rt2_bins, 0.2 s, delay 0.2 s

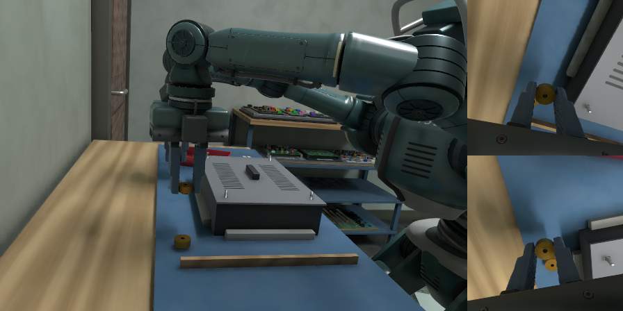R 600 -123 68, 0 -1 -100, -100 -2 0, 23. L 598 129 90, -1 0 -100, -99 -12 1, 24. Base. Camera 648 643 272, -22 -94 -24, -97 20 10

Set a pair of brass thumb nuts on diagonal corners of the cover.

0 124 129 144 130 129 203 254 94 128 135 128 127 132 254 128 128 128
